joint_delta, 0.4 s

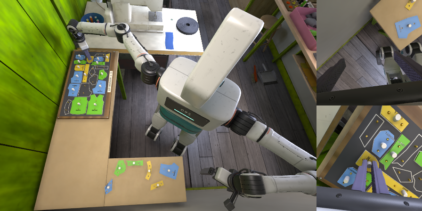R joints 94 123 -99 55 -89 84 -39, -6 -794 42, 0 0 -100, 48 88 0, 12. L joints 142 70 -121 133 -65 93 -121, 300 279 200, 0 0 -100, 0 -100 0, 128. Torso joints 300. Base. Camera 440 -27 958, -39 -14 -91, -51 86 9

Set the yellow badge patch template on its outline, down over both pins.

R504499492498501495499514 B500500500
